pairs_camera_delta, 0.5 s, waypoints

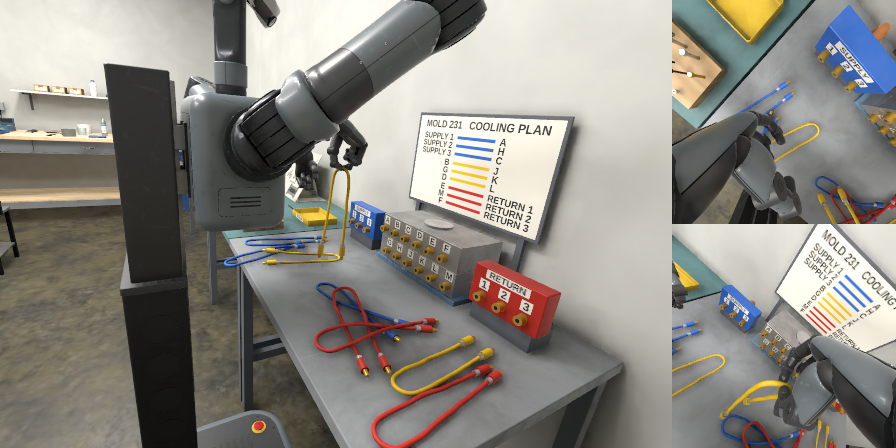R 20 -140 875, -16 96 25, 82 -1 57, 0, tips 18 34 108, 24 53 109, 6 45 63, -14 43 56. L -76 -129 1125, 29 74 -61, 24 -67 -70, 30, tips 17 -15 108, 27 -78 109, 6 -44 75, -13 -40 67. Base. Camera 1279, 8 -95 -30

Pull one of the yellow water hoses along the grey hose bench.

R: position x=-1 y=-9 z=-4 rotation rx=-0.3 ry=-0.1 rz=+0.1 thumb thumb_x=+3 thumb_y=+21 thumb_z=-11 index index_x=-2 index_y=-19 index_z=-14 middle middle_x=+0 middle_y=+0 middle_z=+0 ring ring_x=+0 ring_y=+0 ring_z=+0 | L: position x=+0 y=+0 z=+0 grip=+1 thumb thumb_x=+0 thumb_y=+0 thumb_z=+0 index index_x=+0 index_y=+0 index_z=+0 middle middle_x=+0 middle_y=+0 middle_z=+0 ring ring_x=+0 ring_y=+0 ring_z=+0 | base forward=+0 left=+0 turn_left=+0.0
